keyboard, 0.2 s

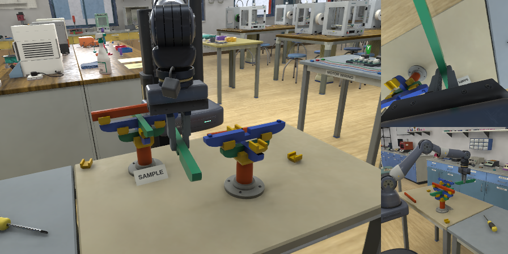R -33 248 528, -1 100 1, -97 0 -25, 15. Base. Camera 435, -2 38 93, 100 4 0

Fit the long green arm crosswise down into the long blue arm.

> d41 r14 w18 q2 x15
